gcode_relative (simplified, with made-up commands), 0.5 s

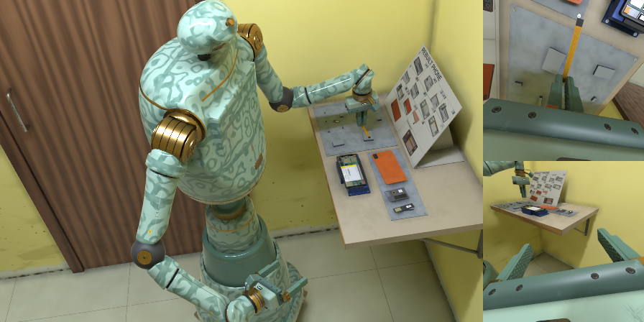R 322 -269 912, 46 88 -7, 87 -43 24, 110. L 359 452 898, -2 3 -100, -83 -55 0, 6. Base. Camera 741 -1170 2285, -36 64 -68, 92 37 -14

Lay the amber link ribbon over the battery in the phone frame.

T2 G91 G1 X12.8 Y-134.0 Z-3.2 A7.1 B4.2 C-4.6 S4.1
